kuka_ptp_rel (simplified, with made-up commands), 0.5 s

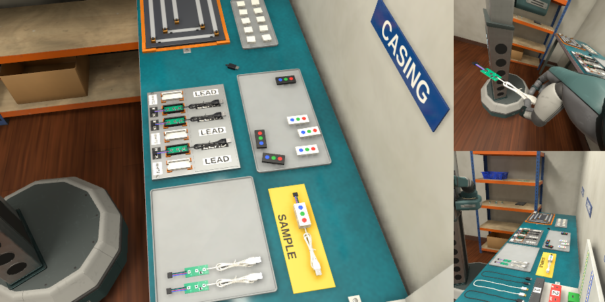R joints 106 71 58 93 -143, -106 -464 62, -30 27 -92, 70 71 -3, 4, tips 18 33 106, 18 60 108, 7 44 65. Torso joints 682. Base. Camera 217 -893 846, 33 46 -82, 81 -59 -1

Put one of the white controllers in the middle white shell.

PTP_REL {A1 -0.12, A2 -0.12, A3 0.21, A4 -0.12, A5 0.14}
GRIP(0.0)
SET_index({index_x 1.0, index_y -0.8, index_z -0.1})
SET_middle({middle_x 0.0, middle_y 0.0, middle_z -1.1})
SET_base({forward 43.1, left 0.9, turn_left 2.62})
